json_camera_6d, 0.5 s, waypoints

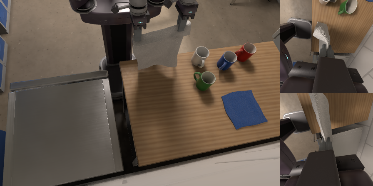R -11 -244 818, -3 58 81, 22 80 -56, 3. L 180 -292 826, -3 54 84, 21 83 -52, 6. Camera 987, 7 -39 -92
{"right": {"position": [-0.011, -0.244, 0.818], "rotation": [0.975, -0.163, 0.151, 0.220, 0.798, -0.561], "gripper": 0.003}, "left": {"position": [0.180, -0.292, 0.826], "rotation": [0.977, -0.164, 0.135, 0.211, 0.826, -0.523], "gripper": 0.006}}

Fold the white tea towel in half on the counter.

{"right": {"position": [-0.011, -0.244, 0.819], "rotation": [0.975, -0.159, 0.154, 0.219, 0.799, -0.560], "gripper": 0.005}, "left": {"position": [0.181, -0.291, 0.825], "rotation": [0.977, -0.164, 0.135, 0.211, 0.825, -0.524], "gripper": 0.003}}
